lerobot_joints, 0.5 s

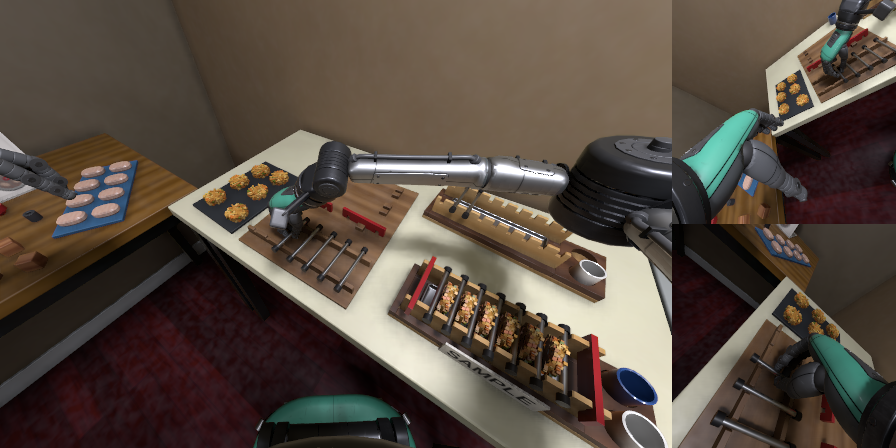R joints 94 25 -95 103 67 -51 30, 472 85 37, 0 -1 -100, 58 82 0, 4, tips 15 38 125, 24 57 125, 6 57 126, -10 40 61, -21 39 55. L joints 70 124 -48 126 125 -60 -20, 346 395 220, 0 -1 -100, -90 43 0, 96, tips 15 12 123, 21 -106 124, 4 -106 125, -13 -107 122, -28 -104 102. Torso joints 233. Base. Camera 144 -2 422, 67 -2 -74, -3 -100 0
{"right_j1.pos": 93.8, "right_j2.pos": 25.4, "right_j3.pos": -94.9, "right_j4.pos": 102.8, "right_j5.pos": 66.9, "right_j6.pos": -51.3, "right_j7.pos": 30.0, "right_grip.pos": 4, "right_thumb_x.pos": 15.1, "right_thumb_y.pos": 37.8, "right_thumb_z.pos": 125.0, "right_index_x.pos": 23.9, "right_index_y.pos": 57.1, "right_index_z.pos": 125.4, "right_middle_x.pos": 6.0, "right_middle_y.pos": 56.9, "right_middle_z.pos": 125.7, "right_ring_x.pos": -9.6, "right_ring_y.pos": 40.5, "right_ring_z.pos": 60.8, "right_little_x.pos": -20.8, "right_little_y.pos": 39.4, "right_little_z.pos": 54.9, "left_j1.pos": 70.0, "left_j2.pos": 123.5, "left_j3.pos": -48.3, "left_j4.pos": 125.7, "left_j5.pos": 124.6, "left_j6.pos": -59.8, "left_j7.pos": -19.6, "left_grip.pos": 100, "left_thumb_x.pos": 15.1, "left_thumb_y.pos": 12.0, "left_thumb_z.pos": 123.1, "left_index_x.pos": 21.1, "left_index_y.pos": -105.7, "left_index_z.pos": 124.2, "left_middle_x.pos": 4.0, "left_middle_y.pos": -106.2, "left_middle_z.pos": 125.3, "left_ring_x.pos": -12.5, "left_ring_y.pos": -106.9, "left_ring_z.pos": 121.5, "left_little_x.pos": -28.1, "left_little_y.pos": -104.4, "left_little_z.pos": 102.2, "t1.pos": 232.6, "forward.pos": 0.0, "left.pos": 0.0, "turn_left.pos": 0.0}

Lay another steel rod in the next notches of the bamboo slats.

{"right_j1.pos": 97.3, "right_j2.pos": 40.4, "right_j3.pos": -92.8, "right_j4.pos": 111.2, "right_j5.pos": 74.5, "right_j6.pos": -51.7, "right_j7.pos": 22.4, "right_grip.pos": 0, "right_thumb_x.pos": 15.9, "right_thumb_y.pos": 45.5, "right_thumb_z.pos": 122.7, "right_index_x.pos": 23.3, "right_index_y.pos": 54.0, "right_index_z.pos": 124.4, "right_middle_x.pos": 5.8, "right_middle_y.pos": 54.2, "right_middle_z.pos": 124.6, "right_ring_x.pos": -10.5, "right_ring_y.pos": 41.3, "right_ring_z.pos": 59.6, "right_little_x.pos": -20.7, "right_little_y.pos": 40.2, "right_little_z.pos": 54.5, "left_j1.pos": 69.9, "left_j2.pos": 123.5, "left_j3.pos": -48.6, "left_j4.pos": 125.8, "left_j5.pos": 124.4, "left_j6.pos": -59.6, "left_j7.pos": -19.7, "left_grip.pos": 100, "left_thumb_x.pos": 15.1, "left_thumb_y.pos": 12.0, "left_thumb_z.pos": 123.1, "left_index_x.pos": 21.1, "left_index_y.pos": -105.7, "left_index_z.pos": 124.2, "left_middle_x.pos": 4.0, "left_middle_y.pos": -106.2, "left_middle_z.pos": 125.3, "left_ring_x.pos": -12.5, "left_ring_y.pos": -106.9, "left_ring_z.pos": 121.5, "left_little_x.pos": -28.1, "left_little_y.pos": -104.4, "left_little_z.pos": 102.2, "t1.pos": 234.4, "forward.pos": 0.0, "left.pos": -0.1, "turn_left.pos": 0.0}
